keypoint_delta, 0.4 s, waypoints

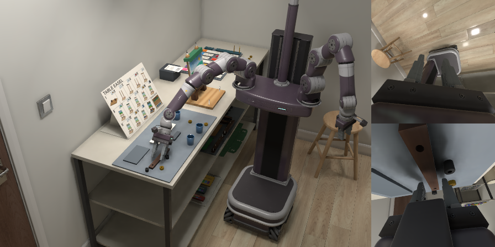R -140 1275 1596, -26 81 -52, 90 0 -45, 40. L 802 1163 1635, 20 96 18, -81 27 -52, 40. Base. Camera 2112, 0 56 83, 100 0 0

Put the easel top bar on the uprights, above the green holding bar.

R500508500500501500500501500 L500500500 B500500500
